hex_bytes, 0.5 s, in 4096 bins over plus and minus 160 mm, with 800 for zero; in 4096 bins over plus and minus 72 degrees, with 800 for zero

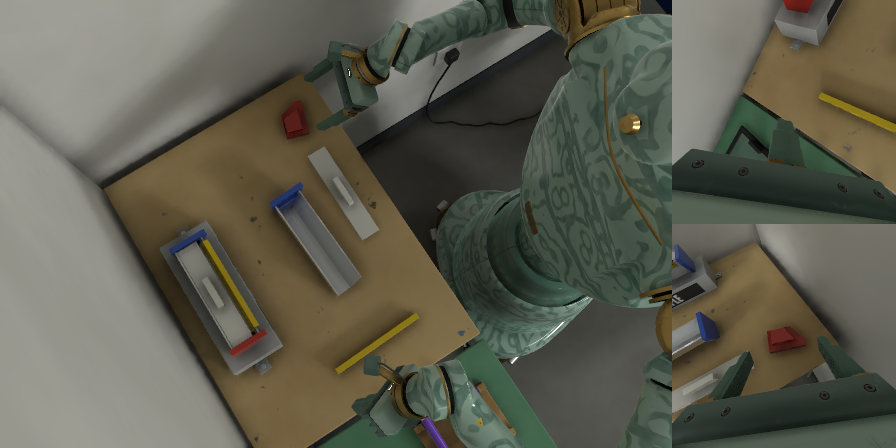R -44 1274 532, -70 69 -18, -24 0 97, 90. L 32 1238 -26, -56 82 -13, 56 48 68, 0. Base. Camera 2206, -1 97 22, 100 1 0

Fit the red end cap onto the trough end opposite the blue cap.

74280BAB280B7FE7F72E9800800800800800800FFF800800800
